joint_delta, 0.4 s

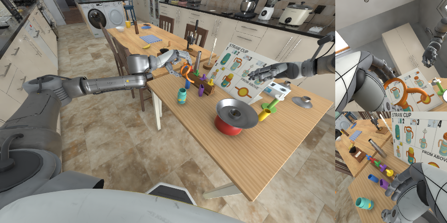R joints 42 69 -20 105 101 -64 72, 660 -281 1050, -14 87 -46, 91 -7 -41, 26, tips 15 28 134, 26 71 135, 7 71 136, -11 44 71. L joints 57 60 -63 110 18 2 68, 663 42 1051, 28 -72 -64, -41 51 -76, 54, tips 13 -15 134, 26 -85 135, 6 -85 135, -11 -47 60. Torso joints 649. Base. Head 12 50. Camera 131 15 1344, 63 13 -77, 21 -98 0

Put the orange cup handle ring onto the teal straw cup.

R462556498464446493420497t500503500i500499500m500499500r500499500 L738526232478588441564485t500485498i499508499m500507498r500501500 B500500500
